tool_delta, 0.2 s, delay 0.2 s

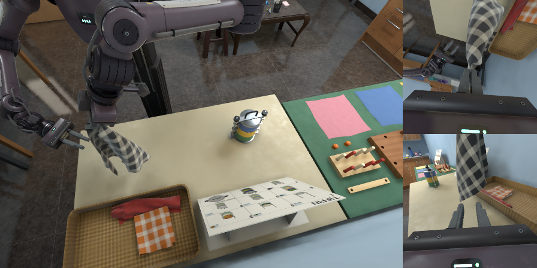R -451 653 343, 93 22 -30, -31 0 -95, 24. L -282 423 282, -55 83 -7, 34 15 -93, 2. Base. Camera 844, 1 86 51, 100 -1 0

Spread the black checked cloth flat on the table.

R502505502506500499500 L505498498507513526498 B500500500
